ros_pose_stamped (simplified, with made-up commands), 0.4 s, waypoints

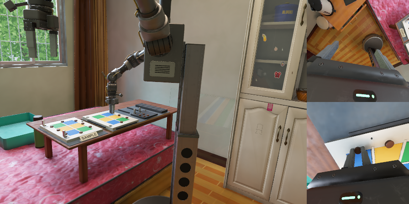R 439 -491 826, 0 0 -100, -81 59 0, 20. L 418 508 1311, 0 0 -100, 0 -100 0, 110. Base. Camera 45 1178 1337, 3 -97 -24, -100 -4 5
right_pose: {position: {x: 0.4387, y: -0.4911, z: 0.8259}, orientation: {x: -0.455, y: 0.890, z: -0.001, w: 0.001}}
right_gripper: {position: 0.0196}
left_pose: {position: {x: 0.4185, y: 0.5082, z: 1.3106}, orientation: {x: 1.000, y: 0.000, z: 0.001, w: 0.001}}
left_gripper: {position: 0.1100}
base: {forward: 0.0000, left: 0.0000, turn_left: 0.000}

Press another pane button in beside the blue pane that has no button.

right_pose: {position: {x: 0.4382, y: -0.4918, z: 0.8252}, orientation: {x: -0.455, y: 0.890, z: 0.002, w: 0.000}}
right_gripper: {position: 0.0322}
left_pose: {position: {x: 0.4203, y: 0.5063, z: 1.3113}, orientation: {x: 1.000, y: 0.000, z: 0.000, w: 0.000}}
base: {forward: 0.0000, left: 0.0000, turn_left: 0.001}
